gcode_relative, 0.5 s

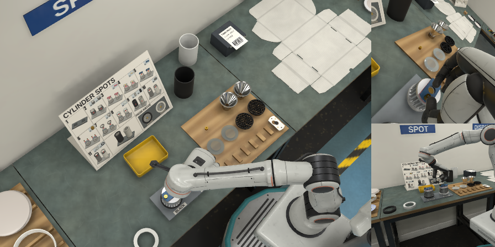R 490 216 106, 0 -1 -100, 12 -99 1, 11, tips 24 43 155, 25 90 157, 9 62 105, -14 57 94, -30 56 85. Base. Camera 214 678 1566, 26 -36 -89, -76 -65 4

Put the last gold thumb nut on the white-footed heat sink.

G91 G1 X14.6 Y-29.3 Z13.7 A0.1 B-0.1 C20.3 S12.2
